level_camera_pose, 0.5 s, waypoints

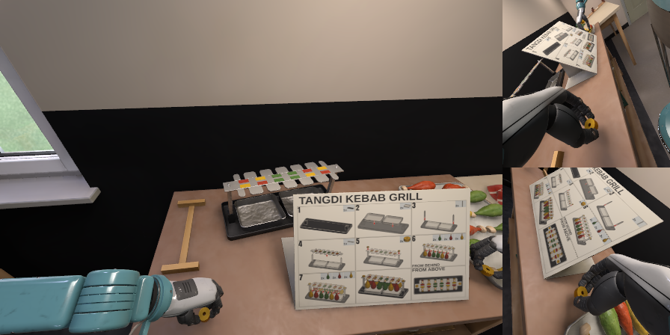R 593 500 253, -1 100 0, -65 0 76, 17, tips 16 31 124, 23 63 125, 7 62 125. L -102 505 160, 0 100 0, -84 0 -54, 16, tips 16 -32 124, 24 -63 126, 6 -63 125. Base. Head -6 36. Camera 562, 0 59 81, 100 0 0
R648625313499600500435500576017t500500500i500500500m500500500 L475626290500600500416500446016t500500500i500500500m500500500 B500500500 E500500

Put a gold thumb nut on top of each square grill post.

R651616328500600500435500576002t501512496i499494498m500493497 L475621298500600500428500430001t502486496i499508497m500506498
